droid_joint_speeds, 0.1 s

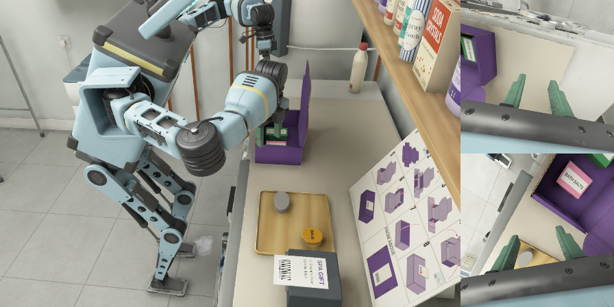R joints 121 45 -81 111 -83 99 -69, 469 -197 997, 0 1 -100, 69 72 1, 62. L joints 134 62 -93 121 101 -82 58, 453 246 1010, 14 -20 -97, 3 98 -19, 40. Torso joints 397. Base. Camera 473 -1098 1631, -11 79 -61, 99 11 -3

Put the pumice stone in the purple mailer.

[-0.07, 0.58, 0.04, -0.04, -0.06, 0.00, 0.63, 0.44, 0.00, 0.00, 0.00, 0.00, 0.00, 0.00, 0.01, 0.64, 0.000, 0.000, 0.000, 0.00]
